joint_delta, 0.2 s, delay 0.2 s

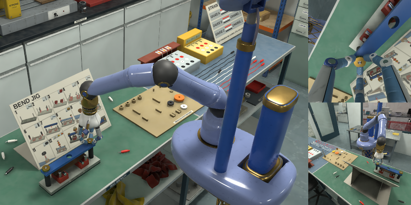R joints -71 49 -42 87 39 58 8, 444 371 119, 1 3 -100, 99 16 1, 22, tips 0 -19 145, 17 9 146, -16 10 146. Torso joints 595. Base. Camera -542 1180 1218, 51 -63 -58, -75 -66 5

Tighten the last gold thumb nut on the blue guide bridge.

R444548395498592545990503t500530480i461480466m536476467 B500500500
